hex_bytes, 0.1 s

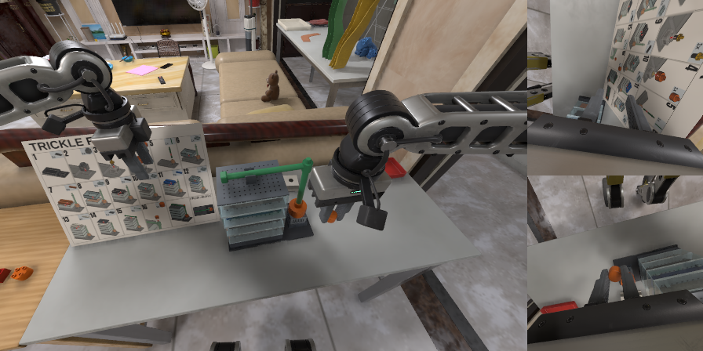R 135 339 205, 0 100 0, -99 0 -16, 21. L -271 315 315, 0 100 0, -19 0 98, 40. Base. Camera 1314, 0 74 68, 100 0 0

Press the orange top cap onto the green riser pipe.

75481C721800800800FFF800800800800800800A3B800800800
